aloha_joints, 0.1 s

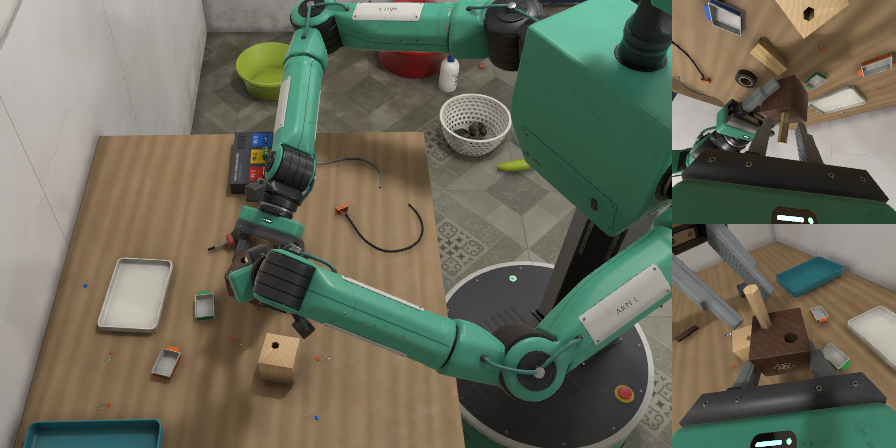R joints 72 54 -85 107 -134 31 38, 692 -174 111, 69 50 -53, 58 -82 -1, 60. L joints 69 1 -50 61 -97 81 134, 701 -140 185, -6 -69 -72, 100 -8 -1, 36. Torso joints 567. Base. Camera 967 547 1174, -34 -54 -77, -85 53 0
[1.213, 0.016, -0.868, 1.067, -1.700, 1.409, 2.338, 0.32, 1.254, 0.936, -1.488, 1.868, -2.343, 0.534, 0.658, 0.54, 0.567, 0.000, 0.000, 0.000]

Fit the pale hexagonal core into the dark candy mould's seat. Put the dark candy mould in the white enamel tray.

[1.219, 0.033, -0.861, 1.080, -1.691, 1.422, 2.341, 0.32, 1.253, 0.936, -1.487, 1.868, -2.344, 0.534, 0.659, 0.45, 0.567, 0.000, 0.000, 0.000]
